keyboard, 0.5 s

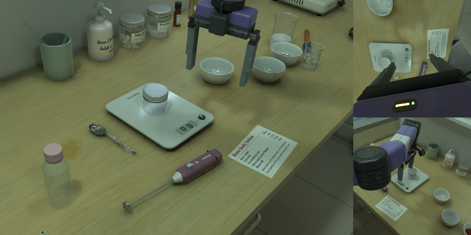R 116 422 732, -1 100 0, 90 1 -45, 110. Camera 1335, 4 60 80, 100 -7 0

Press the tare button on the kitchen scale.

esc
